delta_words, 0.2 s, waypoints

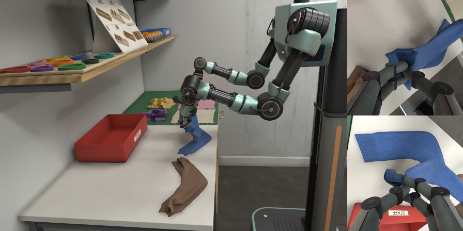R 72 466 1516, -24 91 -33, 39 -22 -89, 0, tips 0 0 144, 12 5 147, -12 -4 142. L 26 466 1228, -10 87 49, 67 -31 68, 0, tips 0 7 145, 12 -4 147, -12 -3 146. Base. Camera 630, -2 32 95, 100 7 0

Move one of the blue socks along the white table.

R near 1 tipaway 0t500522485i500479489m500490494 L near 1 tipaway 0t500474484i500521488m500518490 B485468500
